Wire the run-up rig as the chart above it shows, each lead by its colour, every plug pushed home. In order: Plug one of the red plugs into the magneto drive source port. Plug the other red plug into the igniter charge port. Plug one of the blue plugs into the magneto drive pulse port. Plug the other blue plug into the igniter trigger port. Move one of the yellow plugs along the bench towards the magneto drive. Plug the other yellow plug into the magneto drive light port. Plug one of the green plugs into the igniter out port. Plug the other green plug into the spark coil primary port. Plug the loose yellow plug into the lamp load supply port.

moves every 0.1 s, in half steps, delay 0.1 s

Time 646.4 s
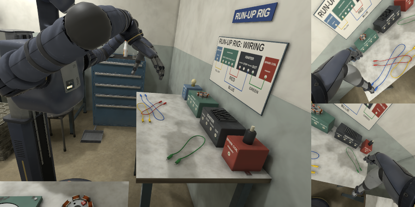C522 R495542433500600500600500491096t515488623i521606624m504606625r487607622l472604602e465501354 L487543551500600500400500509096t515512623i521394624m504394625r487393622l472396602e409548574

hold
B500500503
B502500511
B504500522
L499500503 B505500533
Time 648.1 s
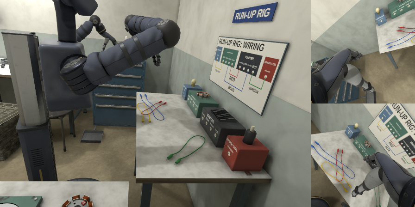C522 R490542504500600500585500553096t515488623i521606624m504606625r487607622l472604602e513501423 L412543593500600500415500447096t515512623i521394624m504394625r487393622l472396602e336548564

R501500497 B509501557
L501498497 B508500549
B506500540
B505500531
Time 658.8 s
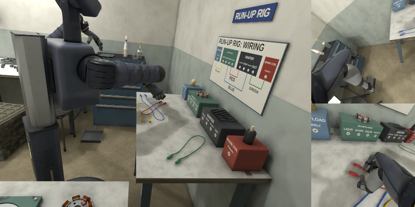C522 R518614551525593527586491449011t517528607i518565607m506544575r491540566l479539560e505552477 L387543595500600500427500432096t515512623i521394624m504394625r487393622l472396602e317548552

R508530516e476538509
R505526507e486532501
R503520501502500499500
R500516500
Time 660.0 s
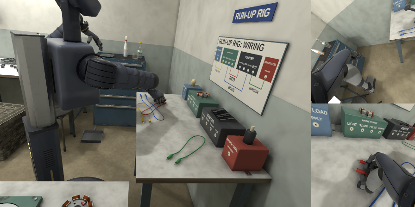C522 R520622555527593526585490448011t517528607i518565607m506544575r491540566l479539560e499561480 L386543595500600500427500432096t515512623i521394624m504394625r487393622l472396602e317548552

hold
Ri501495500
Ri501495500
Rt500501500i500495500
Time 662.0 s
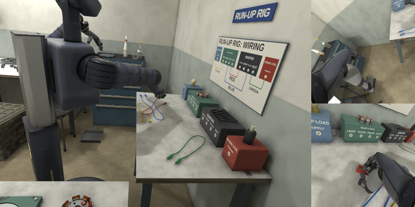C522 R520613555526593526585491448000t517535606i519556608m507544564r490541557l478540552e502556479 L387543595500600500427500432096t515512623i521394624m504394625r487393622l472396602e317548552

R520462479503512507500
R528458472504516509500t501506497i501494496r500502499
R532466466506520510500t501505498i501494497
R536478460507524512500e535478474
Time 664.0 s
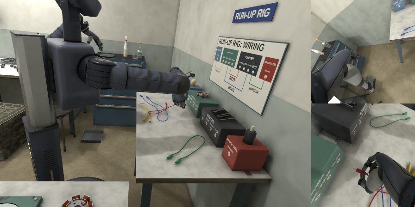C522 R556607512527586543509542410001t518535606i519556608m507545563r490543556l478541551e532551438 L387543595500600500427500432096t515512623i521394624m504394625r487393622l472396602e317548552

R530518501
R527516502
R522514502
R513508501
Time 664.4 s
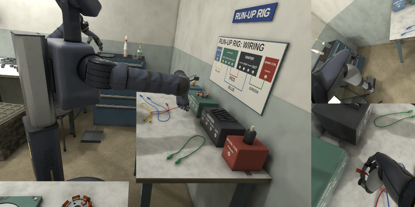C522 R562610513528586543508542410001t518535606i519556608m507545563r490543556l478541551e532552439 L387543595500600500427500432096t515512623i521394624m504394625r487393622l472396602e317548552

hold
hold
hold
R504500500499500498500
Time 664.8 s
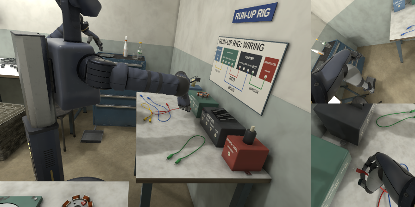C522 R563611513528586543509542410001t518535606i519556608m507545563r490543556l478541551e532553439 L387543595500600500427500432096t515512623i521394624m504394625r487393622l472396602e317548552

R509500501501502497500
R513500501
R515500501
R513498501
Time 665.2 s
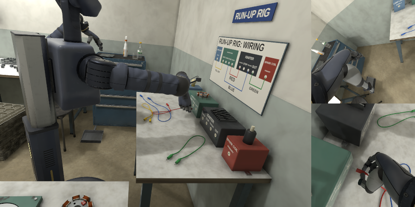C522 R566611513529585543508543410001t518535606i519556608m507545563r490543556l478541551e532553440 L387543595500600500427500432096t515512623i521394624m504394625r487393622l472396602e317548552

R511498502
R510500503
R509500501
R507500502
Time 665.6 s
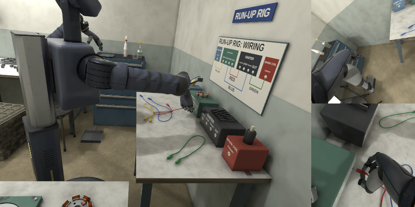C522 R568611513529585543508543410001t518535606i519556608m507545563r490543556l478541551e531552441 L387543595500600500427500432096t515512623i521394624m504394625r487393622l472396602e317548552

R507498502
hold
R504500499
Rt500505498i501494497
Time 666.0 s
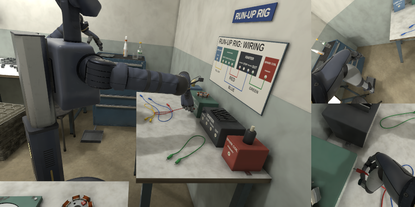C522 R569611514529585543508543410001t517535606i519556608m507545563r490543556l478541551e531552441 L387543595500600500427500432096t515512623i521394624m504394625r487393622l472396602e317548552

Rt500506497i501494496
Rt501508496i502491495
R504500500t502513493i503487491m500500501r500500501l500500501
R509500501t503518490i504483488
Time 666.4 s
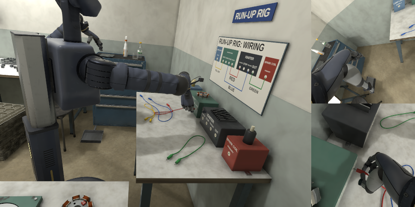C522 R569611514529585543508543410001t517535606i519556608m507545563r490543556l478541551e531552441 L387543595500600500427500432096t515512623i521394624m504394625r487393622l472396602e317548552

R511500502t503519489i504482487
R514500503t503520488i504481486m500500499r500500499l501500499
R516500502
R516498502
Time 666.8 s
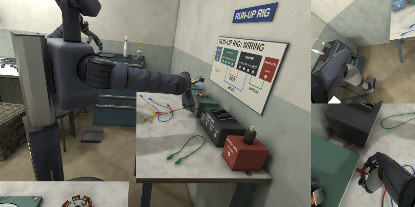C522 R571611514529586543508543410000t517536606i519556608m507545563r490543556l478541551e531552442 L386543595500600500427500432096t515512623i521394624m504394625r487393622l472396602e317548552

R519498504
R520500503
R520500503i504480485
R516500502
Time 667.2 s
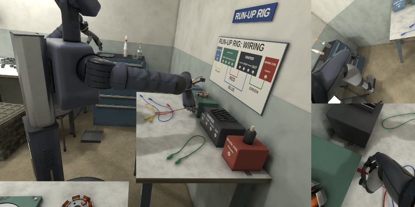C522 R572611514529586543508543410000t516536605i519556608m507545562r490543556l478541551e530552443 L386543595500600500427500432096t515512623i521394624m504394625r487393622l472396602e317548552

R511500500
R511498500
hold
R509496501
R504498499
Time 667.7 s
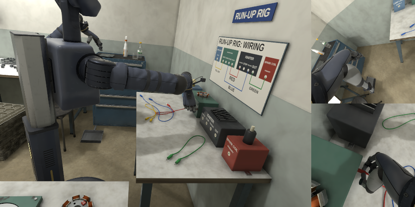C522 R572611514529586543508543410000t516536605i519556608m507545562r490543556l478541551e530552443 L386543595500600500427500432096t515512623i521394624m504394625r487393622l472396602e317548552

R499498496
R496498495
R495498498
hold
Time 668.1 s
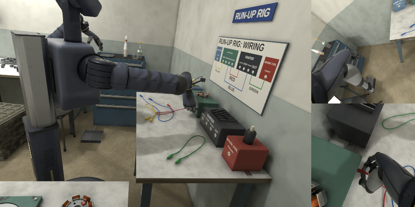C522 R572611514529585543508543410000t516536606i519556608m507545562r490543556l478541551e531552442 L387543595500600500427500432096t515512623i521394624m504394625r487393622l472396602e317548552

R497498497
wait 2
R497500499t502510495i502489493
R497498499t499500500i500499500
R491486493t500498500i500501500
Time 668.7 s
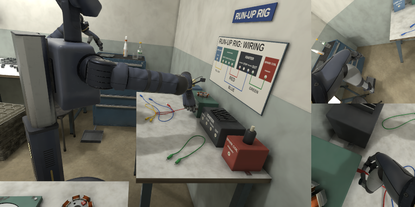C522 R572611514529585543508543410000t517536606i519556608m507545562r490543556l478541551e531552442 L387543595500600500427500432096t515512623i521394624m504394625r487393622l472396602e317548552

R480470488t500497500i500503500
R463458487t500496500i500504499
R447454491499498498500t500493501i499509499m500499505r500498503l501498502
R438454496499496498500t501496500m500498507r500498506l500498505
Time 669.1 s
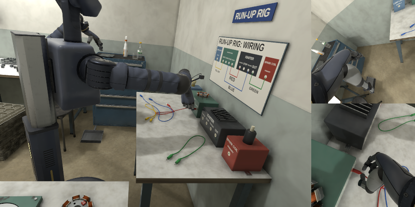C522 R567606512529585543508543410005t517532606i519559608m507545562r490543556l478541551e532550439 L387543595500600500427500432096t515512623i521394624m504394625r487393622l472396602e317548552

R436458501497492499500m500498508r500498506l500499504
R449474507496484500500m500500506r500500502l500500503
R468488510494474500500m500501504r500500502l500501503
R484498513493470498500r500500502
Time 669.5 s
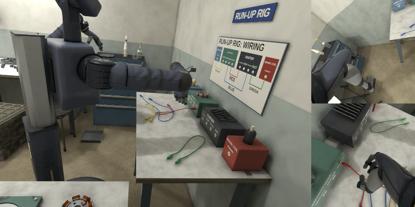C522 R554597512528585544516541410011t517528606i518566608m507543571r490540562l478540555e533546436 L387543595500600500427500432096t515512623i521394624m504394625r487393622l472396602e317548552

R491502514493468498500m500500502r500499503l500500502
R493504516493466498500r500500502
R493504516492466497500r500500502l501500501
R493504516492466497500l501500501
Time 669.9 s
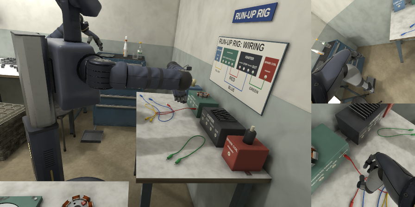C522 R551597515518588545538536415012t518528606i518566608m507543574r490540565l478540558e533545437 L387543595500600500427500432096t515512623i521394624m504394625r487393622l472396602e317548552

R493504516494466496500
R493504516494466496500l500499501
R493504516494466496500
R493504516495466493500
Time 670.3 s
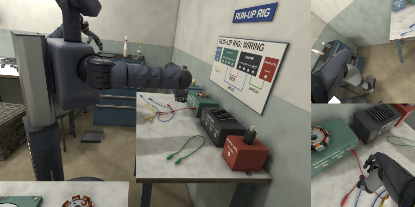C522 R549598519509590543560530426012t518528606i518566608m507543574r490540566l479540559e533544438 L387543595500600500427500432096t515512623i521394624m504394625r487393622l472396602e317548552

R491504516495466493500
R491504516496466495500
R493506516496466495500
R492506514497466493500
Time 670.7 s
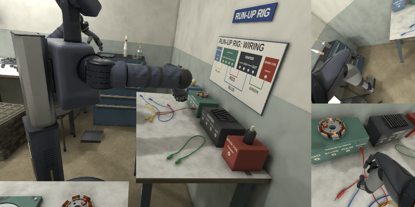C522 R547599522501591541578524443012t518528606i518566608m507543574r490540566l478539560e533544438 L387543595500600500427500432096t515512623i521394624m504394625r487393622l472396602e317548552

R492504514499466492500
R493504516498468494500
R493504516497468493500
R491504516499466492500
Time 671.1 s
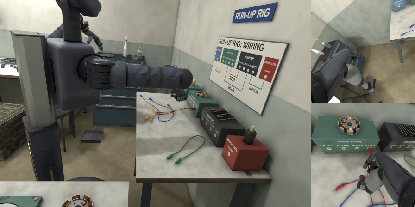C522 R545601526495592538593518467012t518528606i518566608m507543574r490540566l478539560e533543437 L387543595500600500427500432096t515512623i521394624m504394625r487393622l472396602e317548552

R493504516500466494500
R492504514500466494500
R491504514501466491500
R491504516502466493500
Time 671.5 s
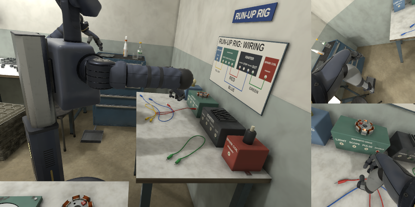C522 R544602529491593536599513490012t518528606i518566608m507543574r490540566l478539560e534543435 L387543595500600500427500432096t515512623i521394624m504394625r487393622l472396602e317548552

R493504516502466493500
R492506514502468493500
R491506514503468492500
R491504516503466492500
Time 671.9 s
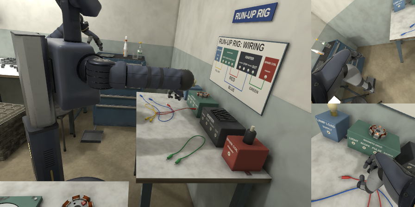C522 R542603533488593534599507515012t518528606i518566608m507543574r490540566l478539560e534544433 L387543595500600500427500432096t515512623i521394624m504394625r487393622l472396602e317548552

R492506514504468494500
R494514513502472495500
R495522510502476495500
R497528508503484497500
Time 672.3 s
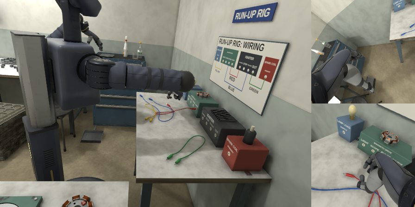C522 R540605536485594532592502539012t518528606i518566608m507543574r490540566l478539560e535545431 L387543595500600500427500432096t515512623i521394624m504394625r487393622l472396602e317548552

R499530503502492499500
R498520501
hold
hold
